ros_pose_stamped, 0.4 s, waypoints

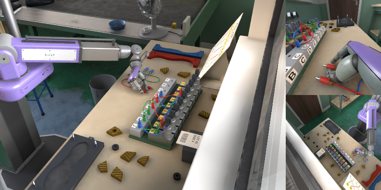R 646 270 15, 67 -23 -71, -26 -96 7, 5, tips 16 31 122, 15 65 123, 6 36 87, -9 31 78, -19 32 71. Base. Camera 1186 -884 962, -34 72 -61, 92 40 -4
pose: {position: {x: 0.6460, y: 0.2704, z: 0.0147}, orientation: {x: 0.918, y: -0.109, z: 0.373, w: 0.083}}
gripper: {position: 0.0046}
thumb: {thumb_x: 0.0156, thumb_y: 0.0312, thumb_z: 0.1218}
index: {index_x: 0.0153, index_y: 0.0654, index_z: 0.1226}
middle: {middle_x: 0.0060, middle_y: 0.0362, middle_z: 0.0869}
ring: {ring_x: -0.0087, ring_y: 0.0314, ring_z: 0.0782}
little: {little_x: -0.0186, little_y: 0.0323, little_z: 0.0705}
base: {forward: 0.0000, left: 0.0000, turn_left: 0.000}

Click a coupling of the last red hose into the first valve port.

pose: {position: {x: 0.6459, y: 0.2703, z: 0.0061}, orientation: {x: 0.918, y: -0.108, z: 0.373, w: 0.083}}
gripper: {position: 0.0000}
thumb: {thumb_x: 0.0165, thumb_y: 0.0427, thumb_z: 0.1185}
index: {index_x: 0.0170, index_y: 0.0549, index_z: 0.1211}
middle: {middle_x: 0.0060, middle_y: 0.0341, middle_z: 0.0827}
ring: {ring_x: -0.0087, ring_y: 0.0304, ring_z: 0.0742}
little: {little_x: -0.0165, little_y: 0.0313, little_z: 0.0665}
base: {forward: 0.0001, left: -0.0001, turn_left: 0.000}
